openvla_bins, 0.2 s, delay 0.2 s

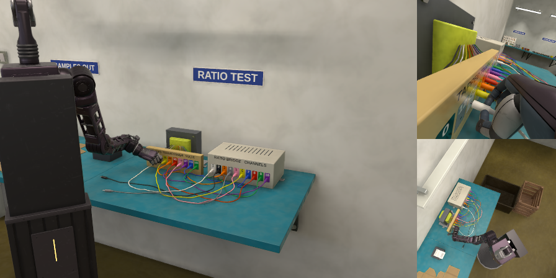R -258 125 1910, 39 72 58, 87 -8 -48, 1, tips 14 29 90, 15 47 92, 6 38 53, -8 36 47, -19 35 43. Base. Camera 724, 0 -95 -30

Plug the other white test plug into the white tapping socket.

129 127 131 128 128 128 0 128 128 128 128 128 128 128 128 128 128 128 128 128 128 128 128 128 128
